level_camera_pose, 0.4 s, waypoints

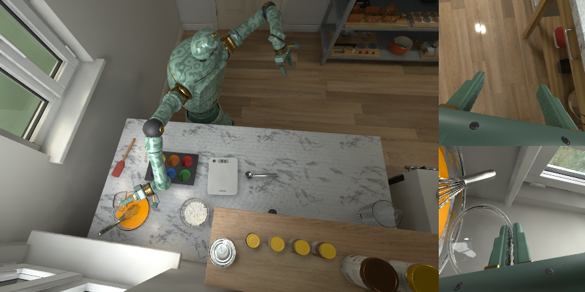R -561 1018 145, -87 -9 -49, 27 -91 -32, 6. L 326 1007 916, 42 87 -24, -47 -2 -88, 78. Base. Camera 2055, -8 92 39, 100 8 0
R360755286413491451527409468006 L582752479542587476453498412078 B500500500

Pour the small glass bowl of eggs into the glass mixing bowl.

R360755286413491451528409468001 L581752479
